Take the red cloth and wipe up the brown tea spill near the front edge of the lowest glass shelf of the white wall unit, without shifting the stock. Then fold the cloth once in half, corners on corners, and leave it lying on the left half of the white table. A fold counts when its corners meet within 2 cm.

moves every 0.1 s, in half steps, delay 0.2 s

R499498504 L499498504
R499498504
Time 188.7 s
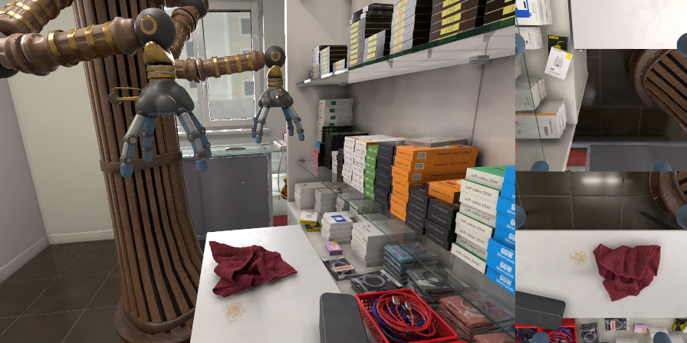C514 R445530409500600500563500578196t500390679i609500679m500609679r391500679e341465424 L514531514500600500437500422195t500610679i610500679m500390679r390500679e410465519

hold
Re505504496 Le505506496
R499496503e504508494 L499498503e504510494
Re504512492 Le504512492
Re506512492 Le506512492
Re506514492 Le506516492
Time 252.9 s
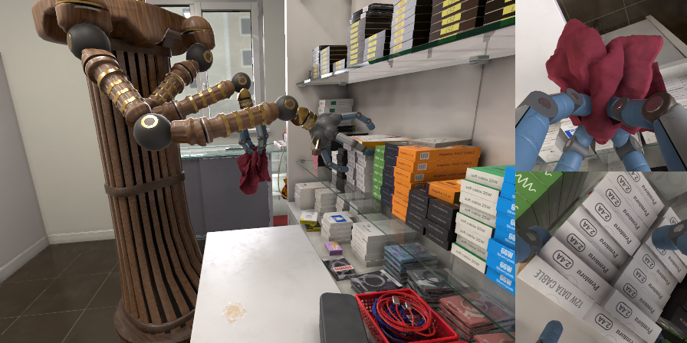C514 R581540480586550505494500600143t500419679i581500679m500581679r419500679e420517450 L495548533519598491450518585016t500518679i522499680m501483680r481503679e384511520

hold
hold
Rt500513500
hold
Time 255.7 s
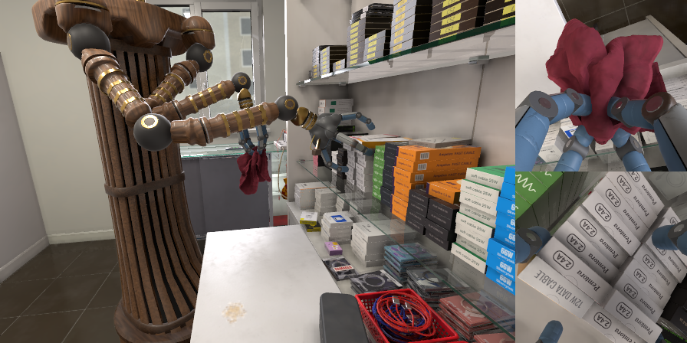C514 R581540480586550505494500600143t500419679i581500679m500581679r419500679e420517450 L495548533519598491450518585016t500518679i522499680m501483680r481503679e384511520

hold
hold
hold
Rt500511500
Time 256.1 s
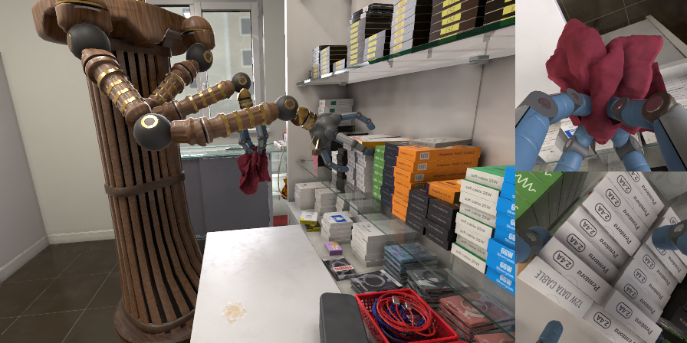C514 R581540480586550505494500600143t500419679i581500679m500581679r419500679e420517450 L495548533519598491450518585016t500518679i522499680m501483680r481503679e384511520

hold
hold
hold
hold
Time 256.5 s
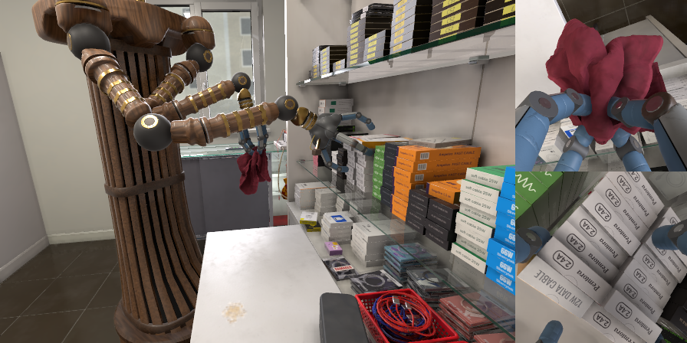C514 R581540480586550505494500600143t500419679i581500679m500581679r419500679e420517450 L495548533519598491450518585016t500518679i522499680m501483680r481503679e384511520

hold
Rm501483500
hold
hold
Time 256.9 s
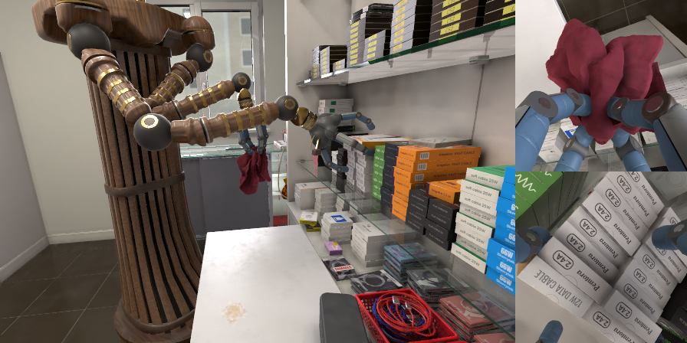C514 R581540480586550505494500600143t500419679i581500679m500581679r419500679e420517450 L495548533519598491450518585016t500518679i522499680m501483680r481503679e384511520

hold
hold
hold
Rt500511501
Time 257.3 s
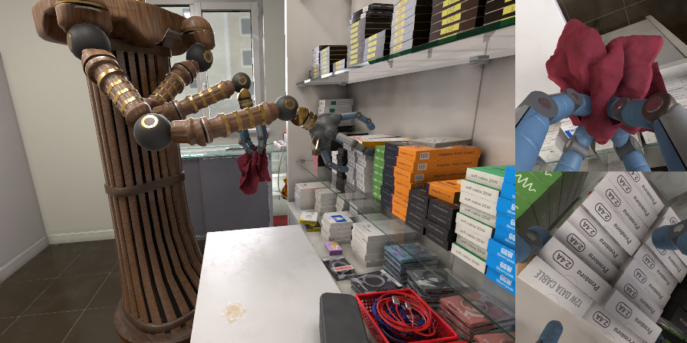C514 R581540480586550505494500600143t500419679i581500679m500581679r419500679e420517450 L495548533519598491450518585016t500518679i522499680m501483680r481503679e384511520

hold
hold
Rt500511500
Rt500510500i501500500r499500500
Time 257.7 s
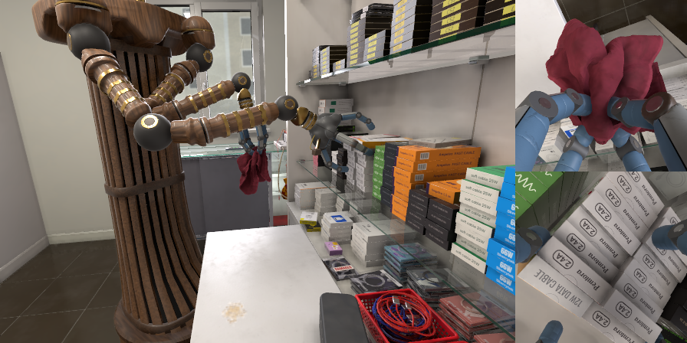C514 R581540480586550505494500600143t500419679i581500679m500581679r419500679e420517450 L495548533519598491450518585016t500518679i522499680m501483680r481503679e384511520

Rt500503500i506500500m500490501r493500500
Rt500495500i512500500m500497502r488500500
Rt500486500i516500500m500506503r484500500
Rt500480500i518500500m501516503r483500500
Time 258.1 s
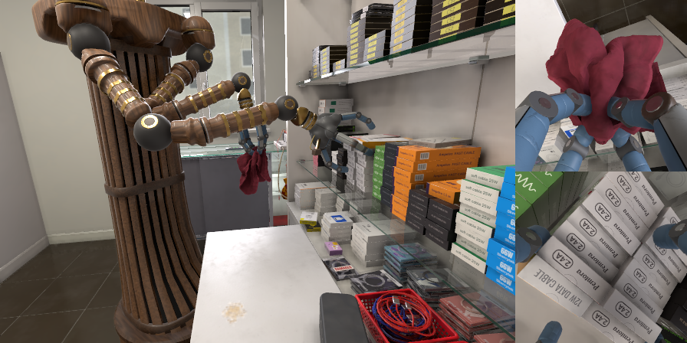C514 R581540480586550505494500600144t500417679i584500679m500581679r415500679e420517450 L495548533519598491450518585016t500518679i522499680m501483680r481503679e384511520

Rt500475499i518500500m501525501r482500500
Rt500482497i518500497m501528495r482500497
Rt500479491i517500493m500524490r483500493
R499498498t500477484i516500489m499520487r483500489
